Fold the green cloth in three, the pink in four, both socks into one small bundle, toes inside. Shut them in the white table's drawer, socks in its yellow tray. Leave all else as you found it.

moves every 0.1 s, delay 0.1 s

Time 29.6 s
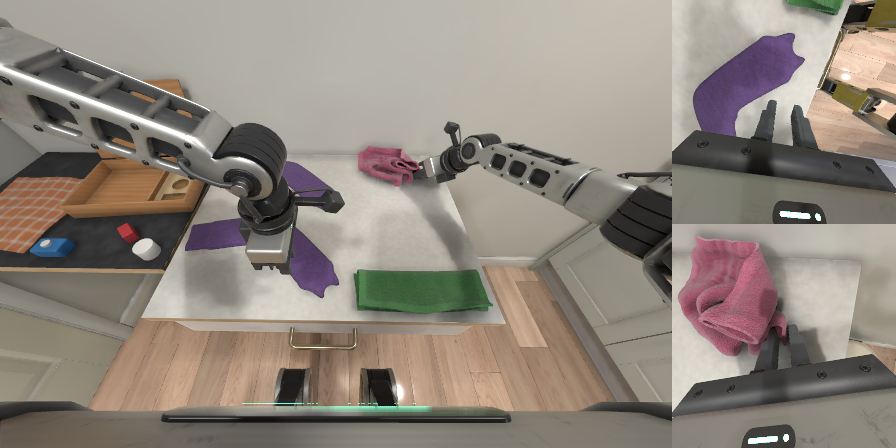C552 R563614386474579555593505537016e598552289 L478591297500600500499500400022e412507296 E500552

R495501498500500500495
hold
R497501499
hold
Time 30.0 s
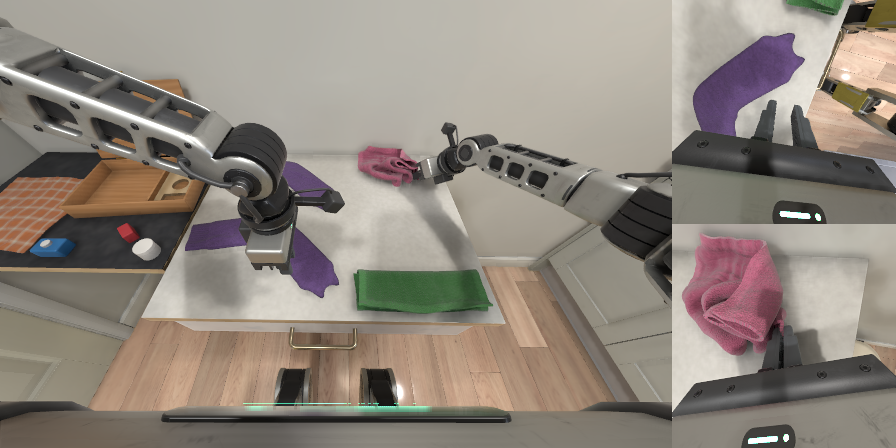C552 R562614386474579556593505537003e598552289 L478591297500600500499500400022e412507296 E500552

hold
hold
R500493495497510502500
R500483488493519505500
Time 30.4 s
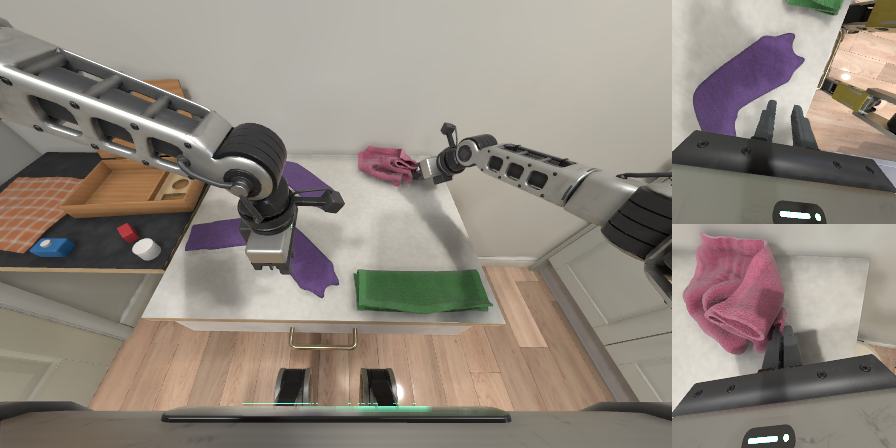C552 R561614385474579556593505537003e598552289 L478591297500600500499500400022e412507296 E500552

R499467484492523505500
R496456482492524505500e512474499
R492447484492524505500
R491442486491524506500
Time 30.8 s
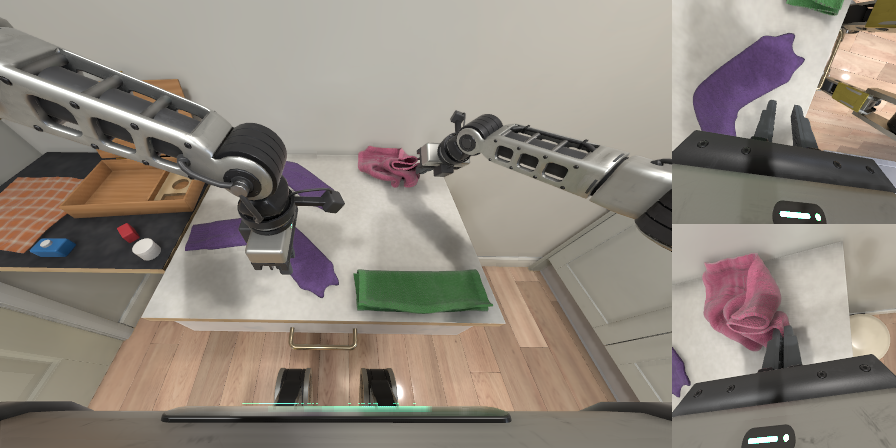C552 R560602379485583554599514506003e603544287 L478591297500600500499500400022e412507296 E500552

R490440488491524506500
R488440489492524505500
R487440489492524505500
R488440489491524505500e483469514 Le501500500
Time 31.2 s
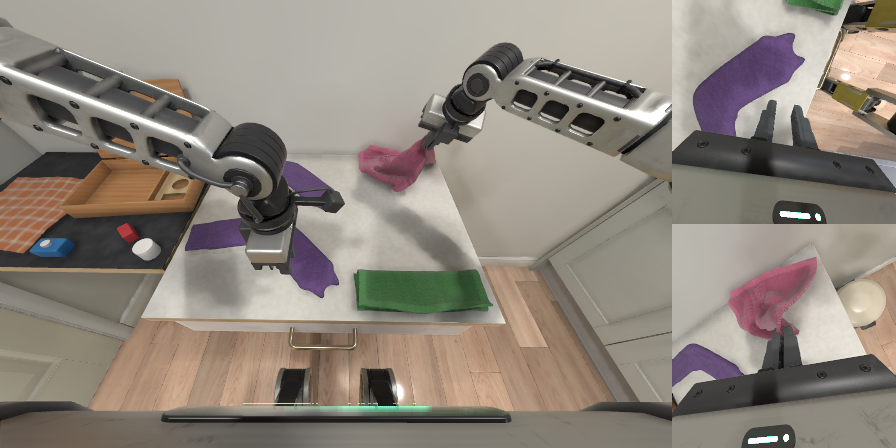C552 R556577373496588547593520470003e602534291 L478591297500600500499500400022e412507296 E500552

R488440489491523505500e478466515
R487440490492523505500e476468513
R487440490492524505500e473468511
R487441488492524505500e470465509
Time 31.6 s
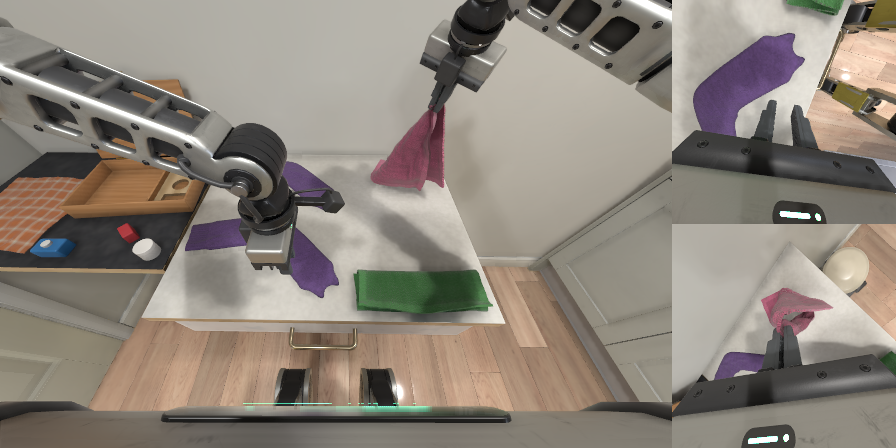C552 R551552369503594535576520438003e593521296 L478591297500600500499500400022e412507296 E500552

R484443485492523505500e469463506
R480446480492523505500e470457499
R474453472492523505500e474453492
R469463464492524505500e480456487
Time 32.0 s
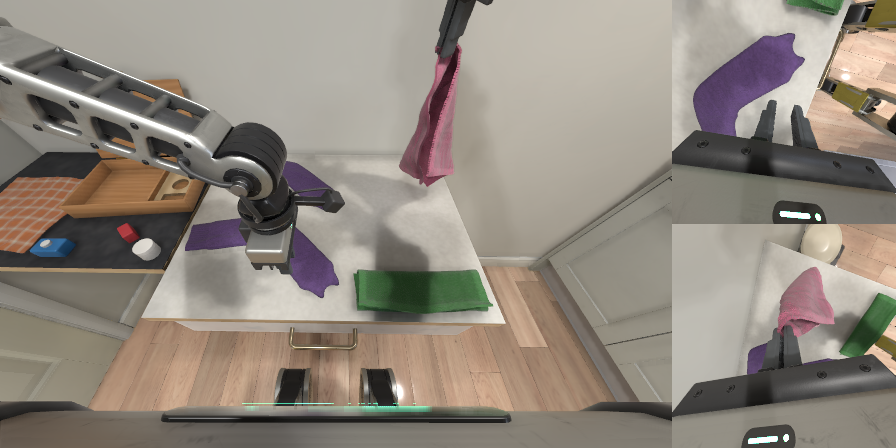C552 R544527362506597522549516414003e580504298 L478591297500600500499500400022e412507296 E500552

R465476457492524505500e487463485
R463488452492523505500e492468483
R463498452491523506500e496478486
R465503454492523506500e499490493
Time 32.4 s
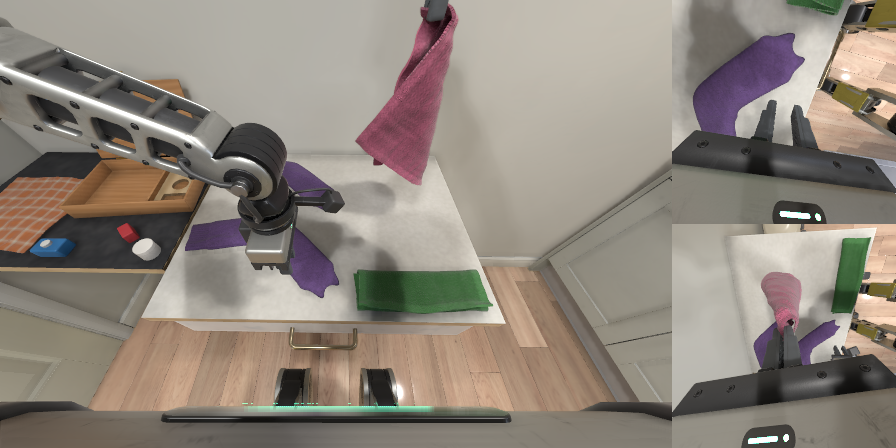C552 R529516345505599509516508402003e574488292 L478591297500600500499500400022e412507296 E500552

R470505461494515504500
R476504469497506502500
R482503478
R487503485500500500500
